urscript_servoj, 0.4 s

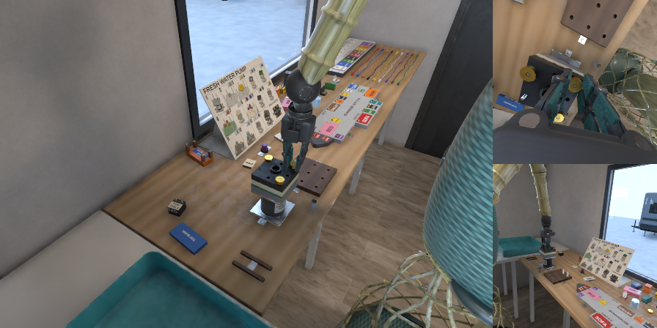R joints 146 -13 27 123 -15 -21 119, 537 47 193, 0 0 -100, -97 -25 0, 21. Torso joints 711. Base. Camera 193 676 744, 50 -60 -63, -77 -64 0
servoj([2.5456, -0.2194, 0.4780, 2.1537, -0.2653, -0.3744, 2.0832])
rq_move(206)
set_torso([0.711])
set_base([0.000, 0.000, 0.0000])

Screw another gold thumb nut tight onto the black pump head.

servoj([2.5419, -0.2127, 0.4795, 2.1492, -0.2825, -0.3877, 2.0552])
rq_move(183)
set_base([0.000, 0.000, -0.0001])
